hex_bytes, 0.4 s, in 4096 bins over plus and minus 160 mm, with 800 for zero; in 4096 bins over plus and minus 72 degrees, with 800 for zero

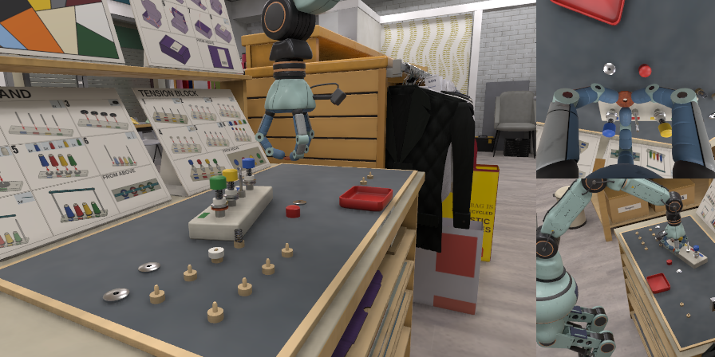R 39 111 688, -1 100 0, -67 -1 -74, 21, tips 0 -19 132, 16 9 132, -16 9 132. Base. Camera 221, -1 21 98, 100 4 0

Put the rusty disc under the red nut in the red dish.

B1C4ED90E800800800F398008177EA7F38007F480C7FF800800800800
